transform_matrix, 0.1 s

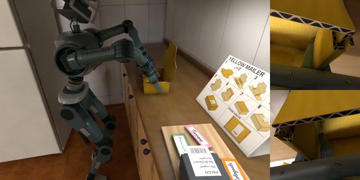R 522 -110 30, 51 -6 -86, 0 100 -7, 22. L 525 119 28, 50 0 -86, 0 100 0, 9. Base. Camera 368 -1049 552, 0 87 -49, 100 -1 -2
right matrix: -0.862 -0.001 0.507 0.522 -0.036 0.998 -0.060 -0.110 -0.505 -0.070 -0.860 0.030; gripper: 0.022
left matrix: -0.864 -0.003 0.503 0.525 -0.003 1.000 0.000 0.119 -0.503 -0.002 -0.864 0.028; gripper: 0.009
base: 0.000 0.000 0.000

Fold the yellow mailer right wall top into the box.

right matrix: -0.861 -0.001 0.509 0.523 -0.071 0.990 -0.118 -0.112 -0.504 -0.138 -0.853 0.023; gripper: 0.023
left matrix: -0.864 -0.003 0.503 0.525 -0.004 1.000 0.000 0.119 -0.503 -0.002 -0.864 0.027; gripper: 0.004
